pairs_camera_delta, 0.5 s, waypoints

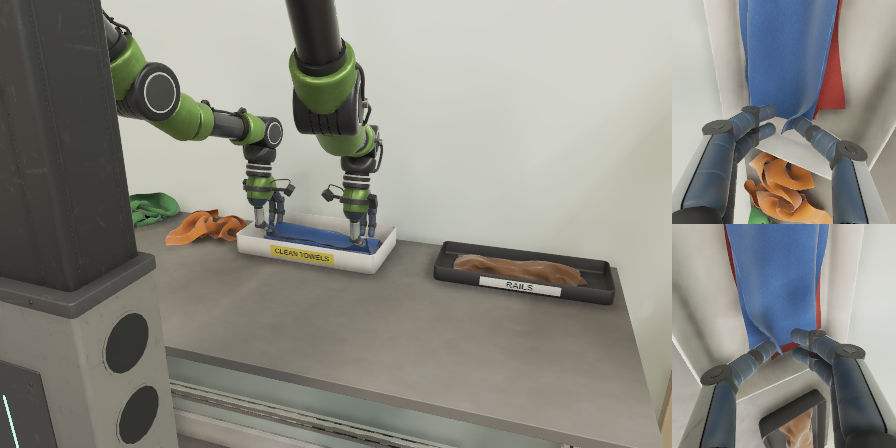R 65 29 1307, 17 70 69, 34 -70 63, 16, tips 0 -17 145, 12 16 147, -12 16 146. L -158 -4 1392, 16 70 70, -34 70 -63, 17, tips 0 18 146, 12 -16 147, -12 -16 146. Base. Camera 566, 0 -93 -37

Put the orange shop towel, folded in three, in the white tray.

R: position x=-4 y=-1 z=-7 rotation rx=-2.5 ry=-0.4 rz=+1.0 grip=+9 thumb thumb_x=+0 thumb_y=-4 thumb_z=+0 index index_x=+0 index_y=+4 index_z=+0 middle middle_x=+0 middle_y=+4 middle_z=+1 | L: position x=-2 y=+0 z=-6 rotation rx=-2.7 ry=-0.3 rz=+0.8 grip=+8 thumb thumb_x=+0 thumb_y=+3 thumb_z=+0 index index_x=+0 index_y=-5 index_z=+1 middle middle_x=+0 middle_y=-4 middle_z=+0 | base forward=+1 left=+0 turn_left=+0.0
